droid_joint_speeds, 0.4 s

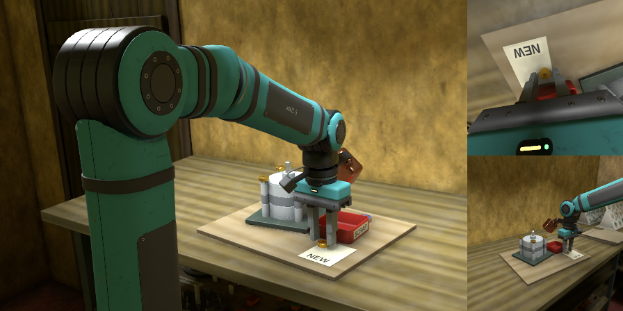R joints 0 -3 116 0 67 12, 599 -1 36, 0 0 -100, 21 98 0, 31. Camera -375 -445 509, 80 54 -26, 54 -84 -7

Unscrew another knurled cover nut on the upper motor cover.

[-0.12, -0.02, -0.32, 0.01, 0.34, 1.56, 0.72]
